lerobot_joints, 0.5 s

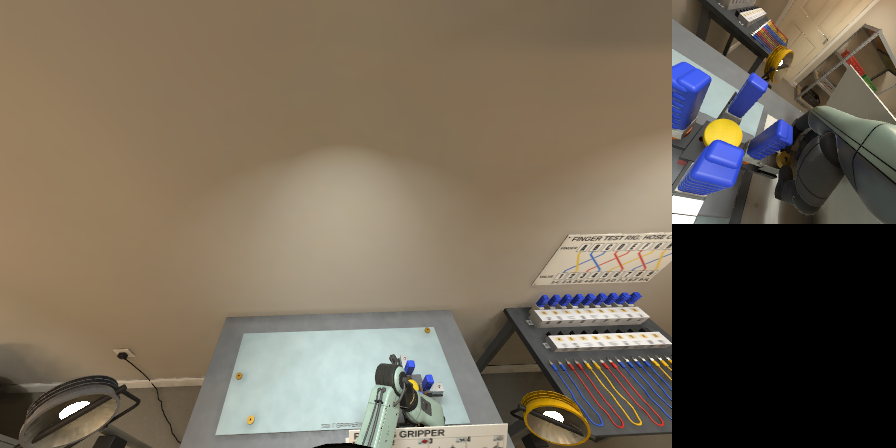R joints 21 -4 94 -38 -89 77, 370 -244 111, -14 2 -99, -18 -98 0, 7, tips 17 37 129, 28 73 132, 8 53 89, -13 49 79. Torso joints 835. Base. Camera 117 7 1071, 80 5 -60, 7 -100 0
{"j1.pos": 21.0, "j2.pos": -4.3, "j3.pos": 93.7, "j4.pos": -37.9, "j5.pos": -89.3, "j6.pos": 77.1, "grip.pos": 6, "thumb_x.pos": 16.7, "thumb_y.pos": 37.2, "thumb_z.pos": 129.1, "index_x.pos": 27.8, "index_y.pos": 72.8, "index_z.pos": 131.6, "middle_x.pos": 8.4, "middle_y.pos": 53.3, "middle_z.pos": 89.3, "ring_x.pos": -13.4, "ring_y.pos": 49.4, "ring_z.pos": 79.1, "t1.pos": 835.4, "forward.pos": 0.0, "left.pos": 0.0, "turn_left.pos": 0.0}

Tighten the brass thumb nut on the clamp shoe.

{"j1.pos": 21.1, "j2.pos": -4.2, "j3.pos": 93.6, "j4.pos": -37.9, "j5.pos": -89.3, "j6.pos": 77.1, "grip.pos": 12, "thumb_x.pos": 21.6, "thumb_y.pos": 32.0, "thumb_z.pos": 127.9, "index_x.pos": 24.2, "index_y.pos": 77.9, "index_z.pos": 130.5, "middle_x.pos": 8.4, "middle_y.pos": 53.4, "middle_z.pos": 89.4, "ring_x.pos": -13.4, "ring_y.pos": 49.4, "ring_z.pos": 78.4, "t1.pos": 835.4, "forward.pos": 0.1, "left.pos": 0.0, "turn_left.pos": 0.0}
